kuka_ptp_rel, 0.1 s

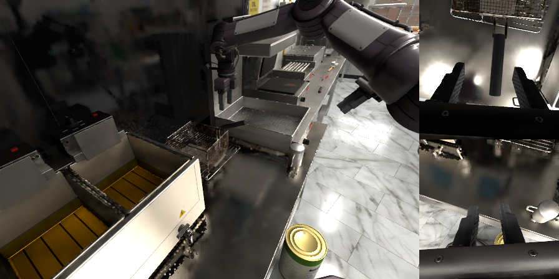R joints 101 32 -91 129 -51 -9 -60, 374 97 408, 22 63 -75, 93 -37 -3, 26. L joints 115 7 133 53 64 46 76, 618 440 367, 2 3 -100, 75 -67 0, 60. Torso joints 938. Camera -156 626 720, 83 -11 -55, -18 -98 -7

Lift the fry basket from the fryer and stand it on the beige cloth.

END
